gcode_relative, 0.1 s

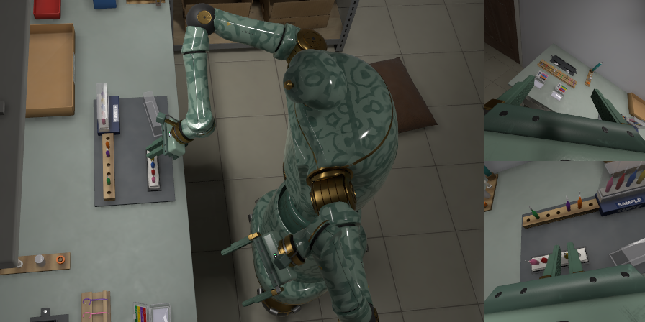R 567 -62 858, 70 1 -71, 2 -100 0, 14. L 382 472 1197, 83 17 -53, 31 -93 20, 110. Base. Camera 536 965 2573, -12 -49 -86, -99 10 8

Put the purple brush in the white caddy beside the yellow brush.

T1 G91 G1 X16.8 Y-2.6 Z3.1 A0.0 B0.2 C0.0 S13.8
